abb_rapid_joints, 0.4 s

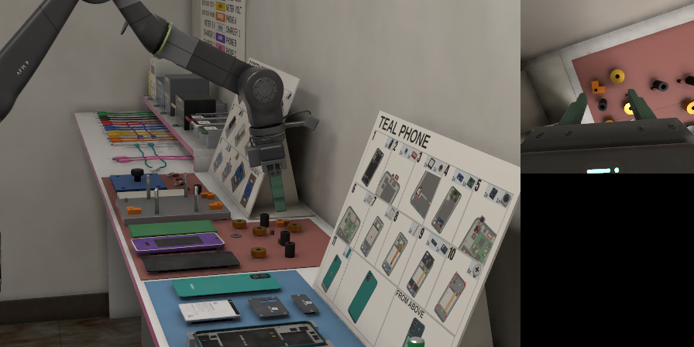R joints 4 51 65 -2 54 10, 699 -114 57, 17 -4 -98, -22 -97 0, 68. Torso joints 354. Base. Camera 207 -1673 498, 27 93 -23, 96 -28 1
MoveAbsJ [3.8,51.2,65.2,-1.8,53.8,10.0], vmax, fine, tool0;
g_MoveTo 67.7;
Set_torso [354.0];
Set_base [0.0,0.0,0.0];

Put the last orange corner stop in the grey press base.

MoveAbsJ [3.8,53.4,66.2,-1.9,50.5,10.2], vmax, fine, tool0;
Set_base [0.0,-0.1,0.0];
